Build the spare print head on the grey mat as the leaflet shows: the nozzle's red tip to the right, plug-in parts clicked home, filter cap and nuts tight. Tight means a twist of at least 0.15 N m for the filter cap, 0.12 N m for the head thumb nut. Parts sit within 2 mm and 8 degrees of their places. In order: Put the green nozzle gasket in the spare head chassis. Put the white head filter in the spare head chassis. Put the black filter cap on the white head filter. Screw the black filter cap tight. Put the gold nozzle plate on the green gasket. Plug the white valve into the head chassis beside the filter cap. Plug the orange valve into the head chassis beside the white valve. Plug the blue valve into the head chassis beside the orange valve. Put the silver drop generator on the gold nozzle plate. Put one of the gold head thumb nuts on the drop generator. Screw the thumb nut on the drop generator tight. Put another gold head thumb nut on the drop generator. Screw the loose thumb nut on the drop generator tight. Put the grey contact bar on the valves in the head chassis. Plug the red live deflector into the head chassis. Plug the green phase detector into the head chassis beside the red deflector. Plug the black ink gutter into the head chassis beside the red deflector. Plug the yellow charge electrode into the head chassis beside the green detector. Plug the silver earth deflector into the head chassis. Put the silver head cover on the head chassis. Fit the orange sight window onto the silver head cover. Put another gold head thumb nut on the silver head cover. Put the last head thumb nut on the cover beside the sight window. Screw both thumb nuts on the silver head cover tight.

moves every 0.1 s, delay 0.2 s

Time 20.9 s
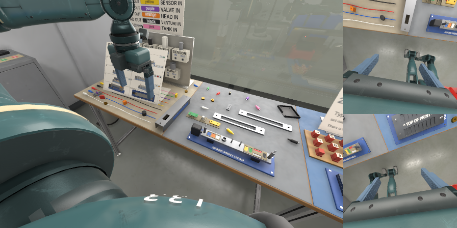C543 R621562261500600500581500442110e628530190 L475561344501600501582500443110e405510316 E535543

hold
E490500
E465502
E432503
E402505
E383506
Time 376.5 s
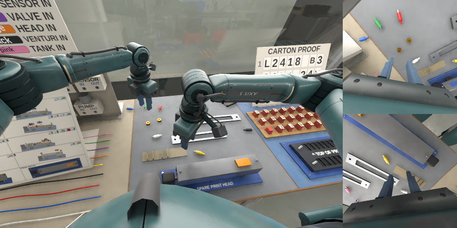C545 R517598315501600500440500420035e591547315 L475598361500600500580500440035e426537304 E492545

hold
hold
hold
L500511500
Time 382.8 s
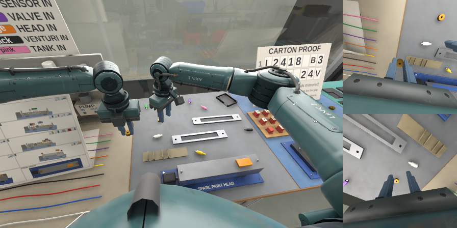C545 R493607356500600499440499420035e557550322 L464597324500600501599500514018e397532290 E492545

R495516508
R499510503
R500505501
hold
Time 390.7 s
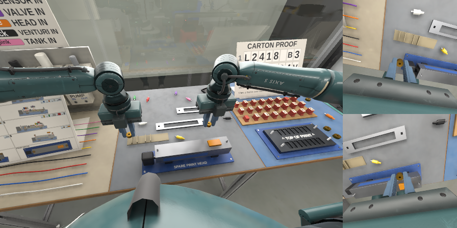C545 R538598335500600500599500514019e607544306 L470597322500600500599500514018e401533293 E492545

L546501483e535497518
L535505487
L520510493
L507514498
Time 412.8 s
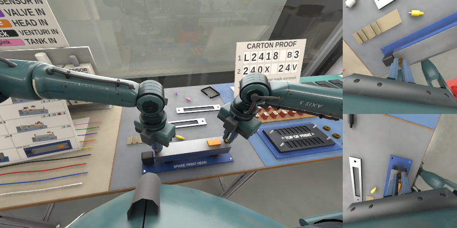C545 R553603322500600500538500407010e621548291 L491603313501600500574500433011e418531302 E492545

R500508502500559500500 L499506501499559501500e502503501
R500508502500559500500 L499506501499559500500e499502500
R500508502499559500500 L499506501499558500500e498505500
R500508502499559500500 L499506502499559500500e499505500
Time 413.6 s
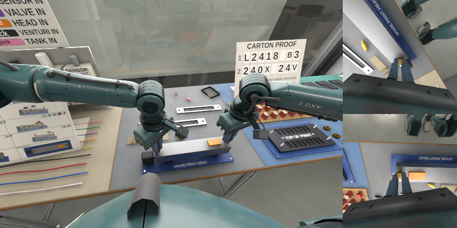C545 R553604322500600501401500484011e621549291 L491604313500600500419500442010e418533303 E492545

R501508502499558500500 L500506502499558500500e502504501
R501508501500559500500 L500506502499559500500e502503501
R501508501500559500500 L500506502499559500500
R501508501499559500500 L500506501500558500500
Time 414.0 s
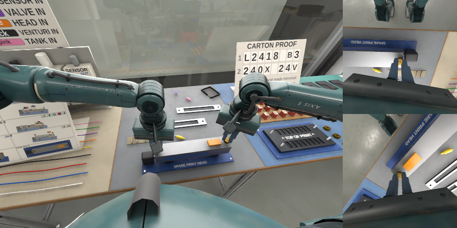C545 R553604322500600501433499574011e621550291 L490604313500600499407500537010e418533302 E492545

R501508500499558500500 L500506501500558500500
R501507500499555500500 L501505501499555500500e502503501
R501504500499534500500 L501501501499534500500e500498500
R501500500499508500500 L501497501499508500500
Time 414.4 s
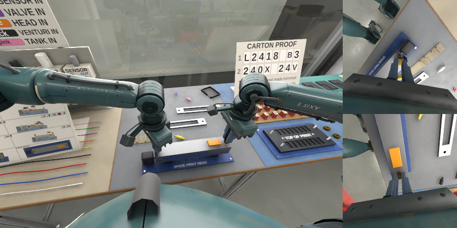C545 R553604322500600500508500600011e621551291 L490604313500600500463500593011e418535302 E492545

R500499500500478500500e501497500 L500497500500478500500
R500499500501454500500 L500498500501454500500
R500500500500444500500 L500500500501444501500
R500501500500442500500 L500501500500443501500e500496500
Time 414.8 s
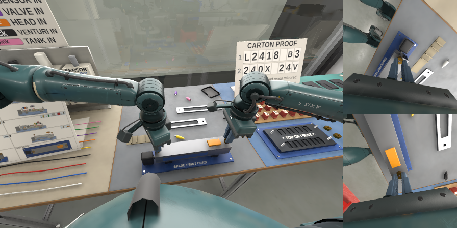C545 R553603322500600500475500597011e621550290 L490602313500600499435500576011e418533302 E492545

R500501500500442501500 L500501500501442500500
R500500500500442500500 L500500500501441501500
R500500500500442500500e500496501 L500500500500442501500
R500500500500442500500 L500501500501443500500e502497500
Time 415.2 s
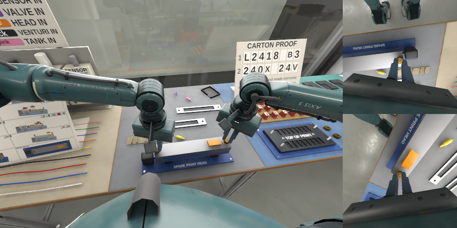C545 R553603322500600500409500542011e621550290 L490603313500600500400500497011e418532302 E492545

R500500500500442500500 L500501500501442500500
R500501500500442501500 L500500500500442500500e502497500
R500501500500442501500 L500500500500442501500
R500500500500442500500 L500500500500442501500
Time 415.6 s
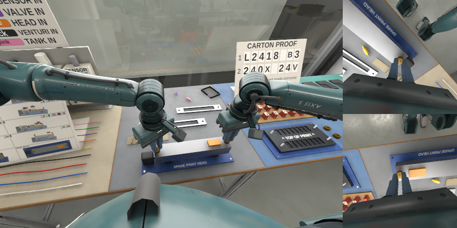C545 R553603322500600500411500455011e621549291 L490603313500600499439500421011e418531302 E492545

R500500500500443500500 L500501500501443500500e502497500
R500501501500443501500 L500501500501442500500
R500501500500442501500 L500500500500442501500e502495500
R500501500500442500500 L499500500500443501500
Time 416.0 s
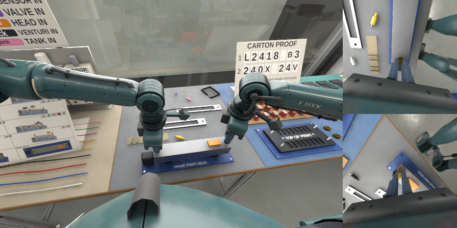C545 R553603322500600500478500402011e621549290 L490603313500600500524500403011e419530302 E492545

R500500500500442500500 L500500500501442501500
R500500500500442500500e500496500 L500501500501442500500e501494499
R500500500500442500500 L500501500501442500500
R500500500500443500500 L500500500500442500500
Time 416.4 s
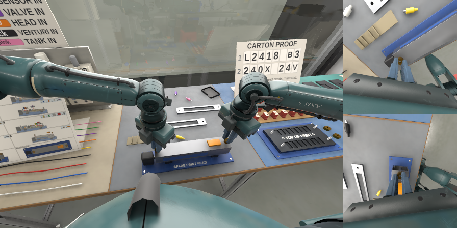C545 R553604322500600500563500422011e621548291 L490603313500600500590500457011e419528302 E492545

R500501500500443500500 L500500500500442500500e503497500
R500501500500442500500 L500500500501443501500
R501500500500442500500 L500500500501443501500e504494500
R501500500499442500500 L500501500501442500500
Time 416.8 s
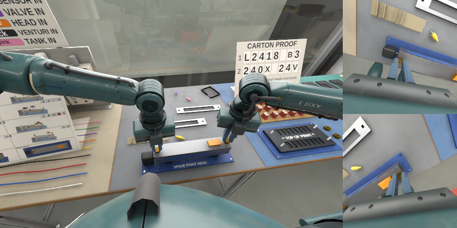C545 R553604322500600500600500499011e621548291 L490603313500600500590500543011e420526301 E492545

R500500500499442500500 L500500500501442500500e502494499
R499500500500446501500 L500500500500446500500
R500500500500467501500 L500500500500467500500
R500501500500488500500 L499500500500488500500
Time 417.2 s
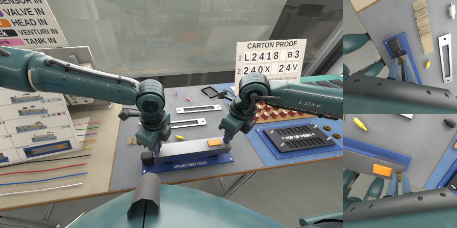C545 R553603322500600500561500579011e621548291 L490603313500600499520501598011e421523301 E492545

hold
hold
R500504500 L501504500
R500507500500505500500e500500500 L501507500500505500500
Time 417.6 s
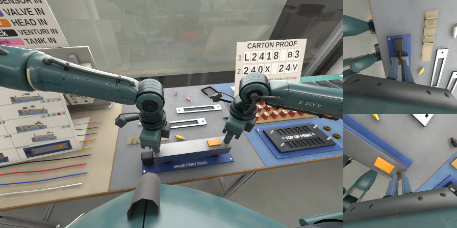C545 R553603322500600500557500582011e621548291 L490603313500600499515501599011e420523301 E492545

R500508500500525500500e500500500 L500506500500525500500
R500508500499547500500e500501500 L500506500499547500500
R500508500499557500500 L500506500499556500500
R500508500500559500500 L500506500499559500500e499506501
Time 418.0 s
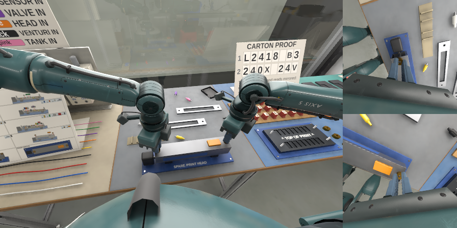C545 R553604322500600500588500547011e621547291 L490604313500600500559500581011e421525302 E492545

R499508500500559500500 L500506500498559500500e500506501
R499508500499558500500 L500506500498558500500e499507501
R499508501499558500500 L499506500499559500500e500507501
R499508501500559500500 L499506500499559500500e499507501
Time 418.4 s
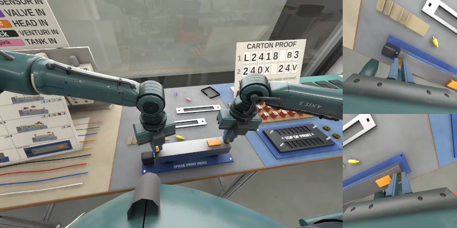C545 R553604322500600500596500471011e621548291 L491604313500600500599500516011e420527302 E492545

R499508501500559500500 L499506500498559500500e499508501
R499508501499559500500 L499506500498559500500e500507501
R499508502499559500500 L499506500499559500500e500507501
R499508502500559500500 L499506501499559500500e500507501
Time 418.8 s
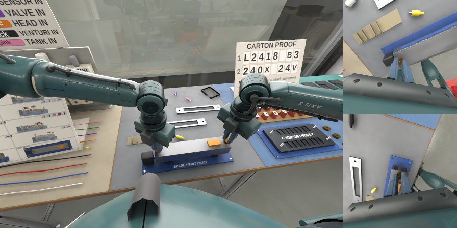C545 R553604322500600500538500407010e621549291 L491604313500600500574500433011e419528302 E492545

R499508502500559500500 L499506501499558500500e501506501
R499508502500560500500 L499506501499559500500e499504500
R500508502500559500500 L499506501499559500500
R500508503499559500500 L499506501499559500500
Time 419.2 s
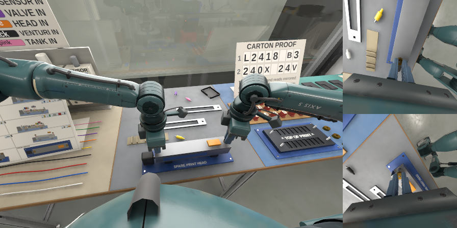C545 R553604322500600500451500413010e621549291 L491604313501600500495500400011e419529302 E492545

R500508503499559500500e500501500 L499506501499559501500
R500508503500559500500 L499506501499559501500
R501508503500559500500 L499506502499559500500e499504500
R501508502500559500500 L499506502499558500500e499503500
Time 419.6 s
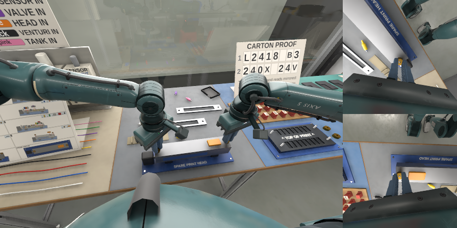C545 R553604322500600500400500494011e621550291 L491604313500600500413500451010e419532303 E492545

R501508502500559500500 L500506501499559501500e501504501
R501508502499560500500 L500506501499559501500e501504501
R502508501499559500500 L500506501499559500500e501506501
R502508501499559500500 L500506501499559500500e501506501
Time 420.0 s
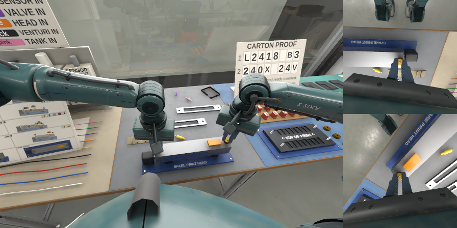C545 R553604322500600500425500566011e621551291 L491604313500600500404500526010e419532302 E492545

R501508501499559499500 L500506501499558500500e499503500
R501507500499555499500 L500505501499555500500e499503500
R501504500500534500500 L500501501499534500500
R501500500500508500500 L500497501500508500500
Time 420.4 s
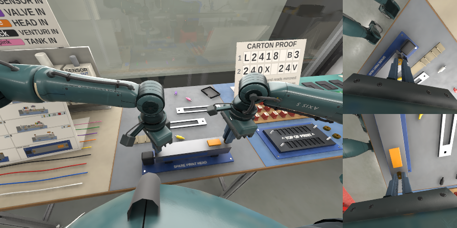C545 R553603322500600500502500600011e620552291 L490604313500600500458500591011e418533302 E492545

R501499500500479500500 L501497501500478500500
R500499500500456500500 L500498500500454501500
R499500500500446500500 L500500500501444501500e501495500
R500500500500444501500 L500500500501442500500
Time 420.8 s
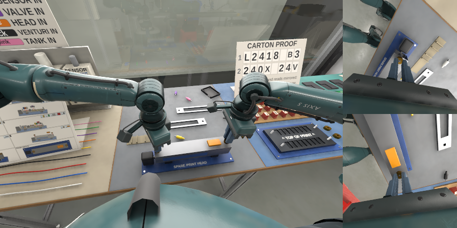C545 R553603322500600500477500597011e621551290 L490603313500600499435501576011e418533302 E492545

R500500500500445501500e501495500 L500501499501442500500e501496500
R500501500500444500500 L500501500500442501500
R500501500500445500500 L500500500500443501500
R500501500500445500500 L500500500501442500500e502497500
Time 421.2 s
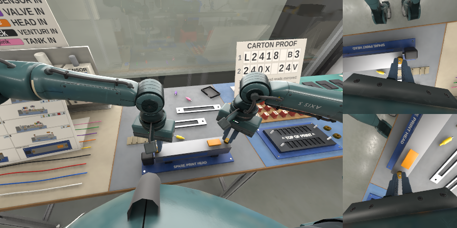C545 R553603322500600500407500536011e621550290 L490603313500600499401500487011e418531302 E492545

R500500500500444500500 L500500500501442500500
R500500500500444501500 L500501500500442501500e502495500
R500501500500445501500 L500501500500443501500
R500501500500444500500 L500500500501442501500
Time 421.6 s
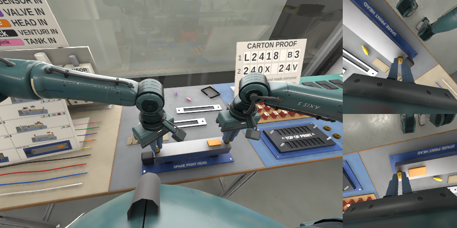C545 R553603322500600500412500453011e621550290 L490603313500600499448499414011e419529302 E492545

R500500500500444500500 L500500500501442500500e502496500
R500500500500445500500 L500501500501443500500
R501501500500444501500 L500501500500442501500e503495500
R500501500500444501500e500497500 L500501500500442501500
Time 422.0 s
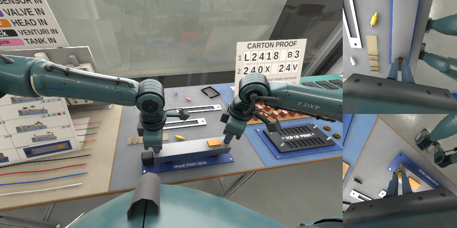C545 R553604322501600500467500406011e621550291 L490603313500600500523500403011e419528302 E492545

R500500500500444500500 L500500500501441500500
R500500500500444500500 L500500500501441500500e501494499
R500501500500444500500 L500500500500442500500
R500500500500444501500 L500500500500442500500
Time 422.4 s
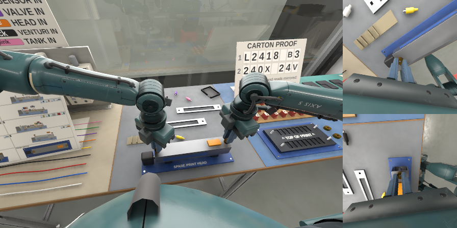C545 R553603322500600500550500413011e621549291 L490603313500600500590500457011e420525301 E492545

R500500500500444501500 L499500500501442501500e502492499
R500500500500444500500 L500500500501442501500
R500501500500445500500 L501500500501442501500
R500501501500444500500e500496501 L500501500500442500500e503493499
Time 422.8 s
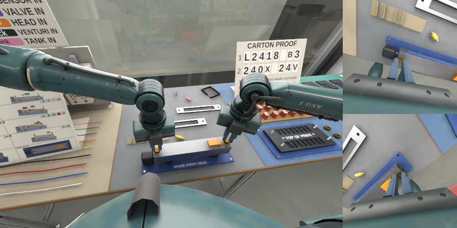C545 R553604322500600500600500492011e621549290 L490603313500600500585500553011e421522301 E492545

R500500501500445500500 L500501500500443500500
R500500500500449500500 L500500500501446500500
R500500500500468500500 L500500500501467500500
R500500500500489500500 L499500500500489500500
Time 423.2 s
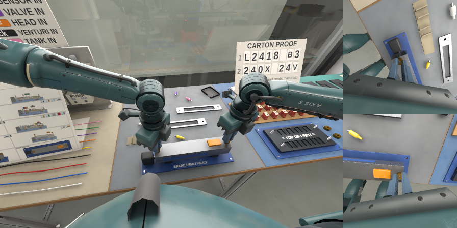C545 R553604322500600500580500560011e621548291 L490603313500600499525501597011e422520301 E492545

hold
L500500500
R500501500 L501501500
R500504500 L500504500
R500507500500504500500 L500507500500504500500
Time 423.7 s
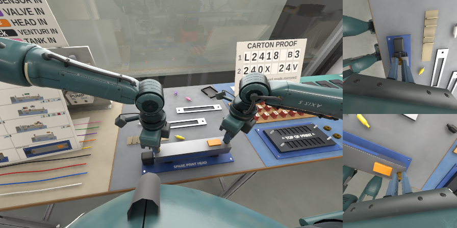C545 R553604322500600500574500567011e621548291 L490603313500600499516501599011e422520301 E492545

R500508500500524500500 L500506500500525500500e501502501
R500508500499545500500 L500506500499547500500
R500508500499554500500 L500506500499556500500
R500508500499556500500 L500506500499559500500
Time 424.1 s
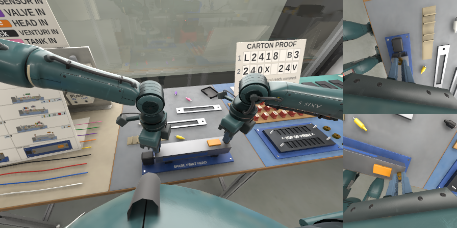C545 R553604322500600500588500547011e621548291 L490604314500600500541500591011e422521301 E492545

R500508500500556500500 L500506500499559500500e500509502
R499508500500557500500 L499506500498559500500e499506501
R499508500499557500500e499501501 L499506500498559500500e499507501
R499508501499554500500e499501501 L499506500499556500500e498508501
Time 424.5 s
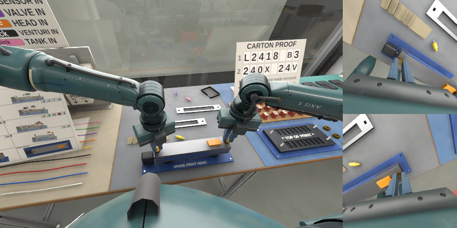C545 R553604322500600501594500465011e621549291 L491604314500600500596500527011e421524302 E492545

R499508501499541500500e500502500 L499505500499542500500
R499508501500527500500 L499505500499528500500
R499508501500520500500 L499505500499521500500
R499508501499519500500 L499505500499520500500
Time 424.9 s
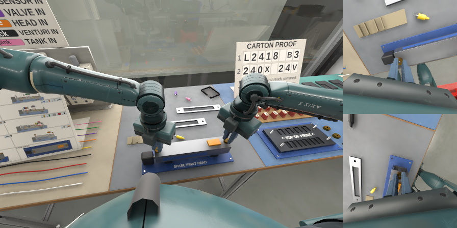C545 R553604322500600500549500413010e621549291 L491604313500600500590500456011e420525302 E492545

R499508501499519500500 L498505500499520501500
R499508502500522500500 L498505500499522501500
R499508502500535500500 L499505501499536500500
R499508502500549500500 L499505501499551500500e498504500
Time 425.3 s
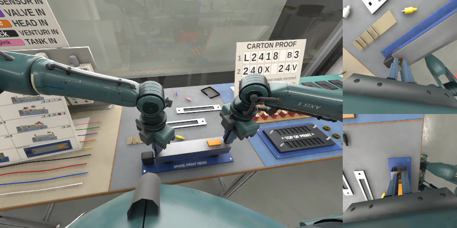C545 R553604322501600500522500402010e621550291 L491604313500600500572500431011e420527302 E492545

R499508502500555500500 L499505501499557500500e501504501
R499508502500557501500 L499505501499558501500e500505501
R499508502500557500500 L499505501499559500500e500507501
R499508502500554500500 L499505501499556500500e498505500
